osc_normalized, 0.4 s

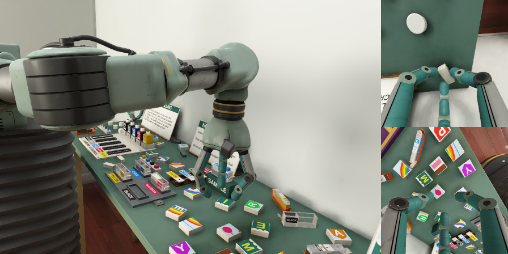R 410 -541 129, 0 0 -100, -34 94 0, 45, tips 0 -30 147, 26 15 147, -26 15 147. L 649 475 32, 10 6 -99, -45 89 1, 23, tips 0 19 146, 17 -10 146, -17 -10 146. Base. Camera 64 -918 390, 55 79 -26, 83 -56 5

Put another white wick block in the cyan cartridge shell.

[0.000, 0.000, 0.000, 0.000, 0.000, 0.000, 0.37, 0.000, 0.000, 0.000, 0.000, 0.000, 0.000, 0.000, 0.000, 0.000, 0.000, -0.001, 0.061, 0.000, 0.000, 0.000, 0.89, 0.000, 0.000, 0.000, 0.000, 0.000, 0.000, 0.000, 0.000, 0.000, 0.000, 0.000, 0.000]
